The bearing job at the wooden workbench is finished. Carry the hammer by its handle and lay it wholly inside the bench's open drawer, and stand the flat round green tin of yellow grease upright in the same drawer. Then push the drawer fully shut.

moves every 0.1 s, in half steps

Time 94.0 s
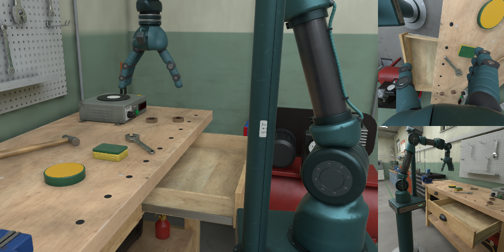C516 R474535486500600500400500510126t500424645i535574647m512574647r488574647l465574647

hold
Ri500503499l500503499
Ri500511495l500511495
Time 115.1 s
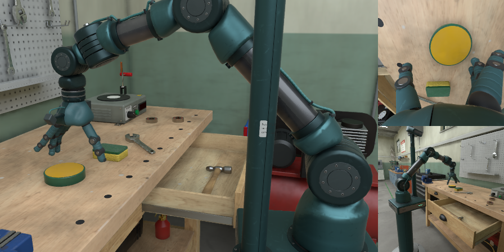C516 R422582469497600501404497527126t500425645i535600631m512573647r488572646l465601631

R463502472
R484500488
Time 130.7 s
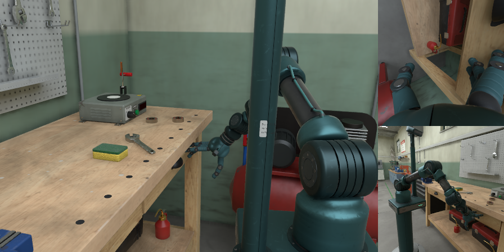C516 R514641594440578517424438521118t500430644i535599632m512567647r488567647l465599632

R546494488i500509492l500507493
R563492484i500502498l500502498
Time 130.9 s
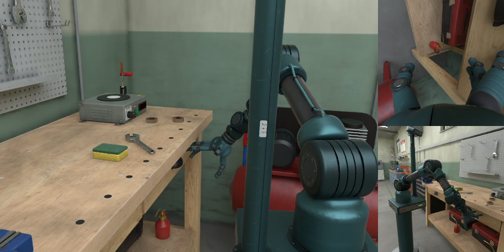C516 R519640593442580516423440521118t500430644i535606626m512567647r488567647l465604627

R562494483i500498502l500499501
R548494486
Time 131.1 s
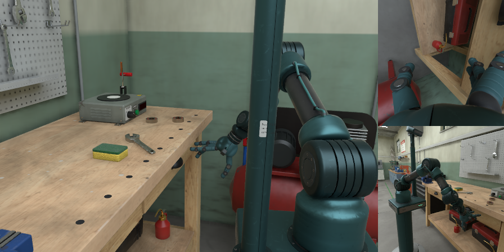C516 R525640591443581516422441521118t500430644i535604628m512567647r488567647l465605627

R532496491l500498502
hold
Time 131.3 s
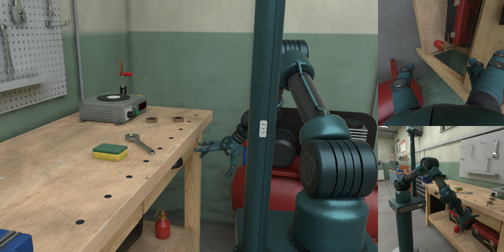C516 R528639590443581516422441521118t500430644i535602629m512567647r488567647l465604628

Ri500501499l500499501
R500500500
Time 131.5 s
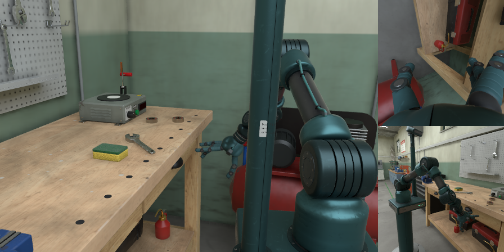C516 R529639590443581516422441522118t500430644i535602630m512567647r488567647l465603628

hold
hold
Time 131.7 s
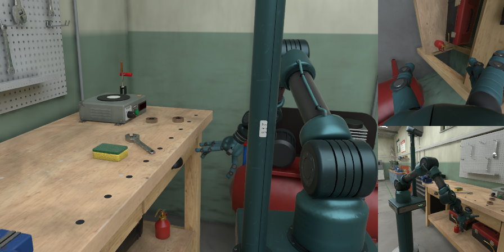C516 R529639590444581516422441522118t500430644i535602630m512567647r488567647l465603629

hold
hold
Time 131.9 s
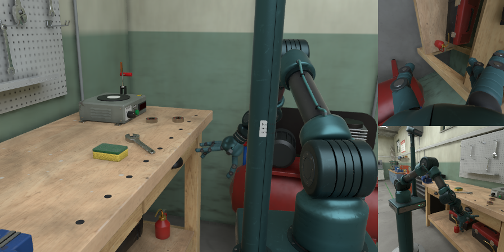C516 R529639590444581516422441522118t500430644i535602630m512567647r488567647l465603629

hold
hold
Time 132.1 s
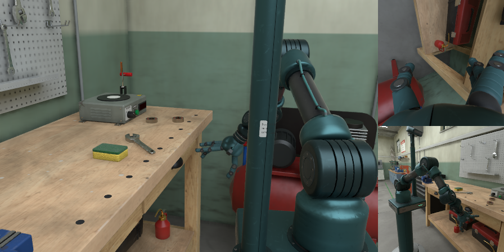C516 R529639590444581516422441522118t500430644i535602630m512567647r488567647l465603629

hold
hold
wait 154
done
